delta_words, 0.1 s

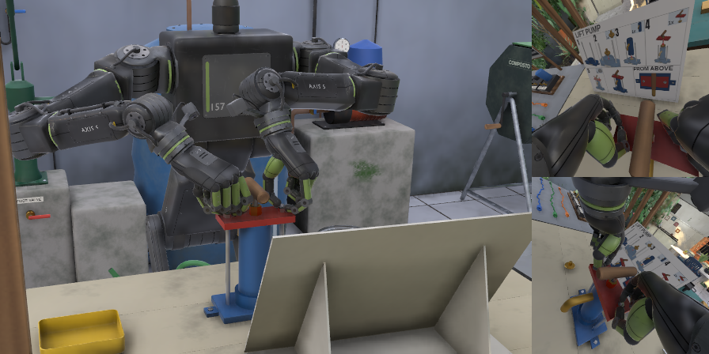R -58 432 1118, 19 98 6, 89 -15 -44, 2, tips 17 35 105, 18 59 108, 6 44 64, -10 42 56, -22 41 51. L 36 431 1151, -20 98 -6, -84 -14 53, 2, tips 18 -34 107, 19 -57 108, 6 -45 63, -10 -42 56, -22 -42 51. Base. Camera 612, 0 30 95, 100 -1 0

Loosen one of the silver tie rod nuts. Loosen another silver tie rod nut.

R right 2 down 2 away 2 ccw 4 close 2t501505498i501493496m500500500r500500500l500500500 L left 2 down 1 away 3 tipaway 4 ccw 21 tipleft 1 close 2t500493497i501507497m500500500r500500500l500500500 B500500500
